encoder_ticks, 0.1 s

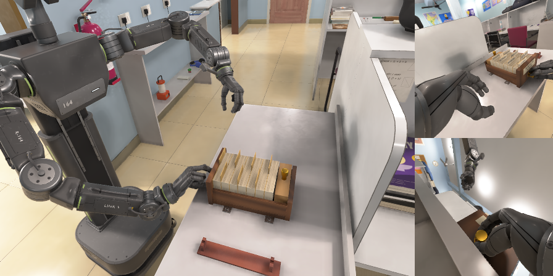R joints 53 21 -90 58 55 47 -9, 636 11 28, 75 59 -30, 1 44 90, 22, tips 13 22 104, 20 56 105, 5 58 106, -8 33 51, -18 33 47. L joints 105 63 -117 97 100 -28 28, 584 248 140, 2 -43 -90, -99 15 -9, 28, tips 12 -19 104, 20 -59 105, 5 -59 106, -8 -34 55, -17 -32 50. Torso joints 707. Base. Camera 962 -443 598, -46 66 -59, 85 52 -8
2655,2291,1027,2703,2673,2580,1940,22,13,22,104,20,56,105,5,58,106,-8,33,51,-18,33,47,3239,2766,722,3154,3187,1729,2361,28,12,-19,104,20,-59,105,5,-59,106,-8,-34,55,-17,-32,50,707,0,0,2048

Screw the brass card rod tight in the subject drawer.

2645,2278,1032,2676,2677,2611,1969,25,12,19,103,19,56,104,4,59,105,-8,34,51,-17,33,46,3239,2765,723,3153,3188,1729,2360,28,12,-18,104,20,-59,105,5,-59,106,-8,-34,55,-18,-33,49,707,0,0,2048
